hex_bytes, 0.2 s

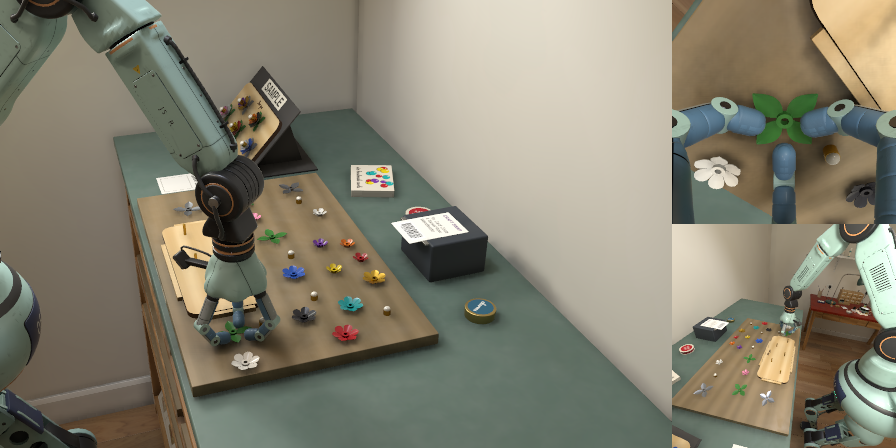R -139 738 967, 0 100 1, 79 0 61, 26, tips 0 -24 132, 19 11 132, -15 9 132. Base. Camera 761, 0 49 87, 100 -1 0

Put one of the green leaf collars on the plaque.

800800800800800800D4780080080080080080081D7F1801800800800
